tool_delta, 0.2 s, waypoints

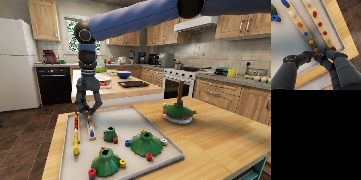R -219 270 572, -3 100 -1, -98 -3 19, 0, tips 0 -12 176, 15 13 178, -15 4 175. Base. Camera 318, 1 26 97, 100 -3 0

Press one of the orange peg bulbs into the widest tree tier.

R501500483t500506498i500490496m500501500 B500500500
